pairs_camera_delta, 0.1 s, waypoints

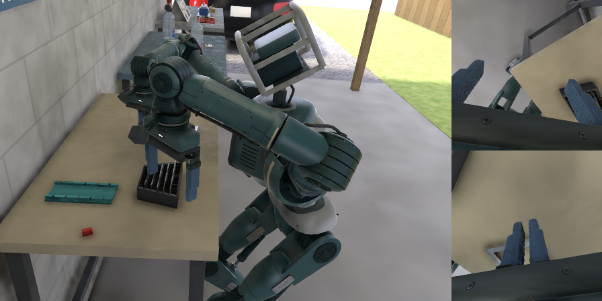R -265 -72 1238, -7 87 49, -93 -24 29, 8. L -107 58 736, -7 87 48, -71 -38 59, 110. Base. Camera 656, 7 -87 -48

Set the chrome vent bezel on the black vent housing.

R: position x=+0 y=+0 z=+0 rotation rx=+0.4 ry=+0.1 rz=-0.1 grip=+1 | L: position x=+0 y=+0 z=+0 rotation rx=+0.0 ry=-0.1 rz=+0.1 | base forward=+8 left=-11 turn_left=-6.1
